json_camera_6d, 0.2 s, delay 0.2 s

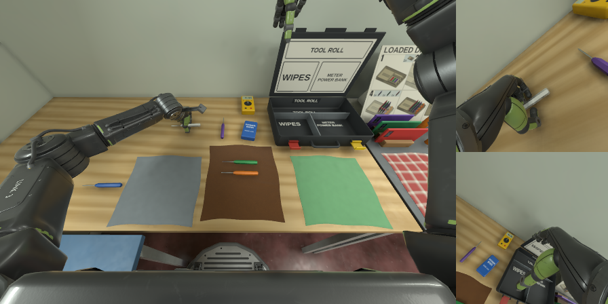R 139 -314 411, 0 61 79, 0 -79 61, 96, tips 15 -12 123, 21 106 124, 4 106 125, -13 107 122, -28 104 102. L -175 -113 730, 1 60 80, 2 80 -60, 13, tips 17 -27 106, 18 -67 107, 6 -43 74, -10 -40 66, -22 -39 60. Base. Head 0 52. Camera 504, 0 -61 -79
{"right": {"position": [0.139, -0.314, 0.411], "rotation": [-1.000, -0.001, 0.002, 0.002, -0.789, 0.614], "gripper": 0.096, "thumb": [0.015, -0.012, 0.123], "index": [0.021, 0.106, 0.124], "middle": [0.004, 0.106, 0.125], "ring": [-0.013, 0.107, 0.122], "little": [-0.028, 0.104, 0.102]}, "left": {"position": [-0.175, -0.113, 0.730], "rotation": [1.000, -0.021, 0.006, 0.021, 0.802, -0.597], "gripper": 0.013, "thumb": [0.017, -0.027, 0.106], "index": [0.018, -0.067, 0.107], "middle": [0.006, -0.043, 0.074], "ring": [-0.010, -0.040, 0.066], "little": [-0.022, -0.039, 0.060]}, "base": [0.000, 0.000, 0.000], "head": [0.002, 0.909]}

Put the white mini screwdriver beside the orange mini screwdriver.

{"right": {"position": [0.139, -0.314, 0.411], "rotation": [-1.000, -0.002, 0.001, 0.002, -0.789, 0.614], "gripper": 0.096, "thumb": [0.015, -0.012, 0.123], "index": [0.021, 0.106, 0.124], "middle": [0.004, 0.106, 0.125], "ring": [-0.013, 0.107, 0.122], "little": [-0.028, 0.104, 0.102]}, "left": {"position": [-0.175, -0.112, 0.731], "rotation": [1.000, -0.021, 0.008, 0.021, 0.801, -0.598], "gripper": 0.004, "thumb": [0.017, -0.032, 0.106], "index": [0.018, -0.059, 0.108], "middle": [0.006, -0.043, 0.074], "ring": [-0.010, -0.040, 0.066], "little": [-0.021, -0.039, 0.059]}, "base": [0.000, 0.000, 0.000], "head": [0.002, 0.909]}
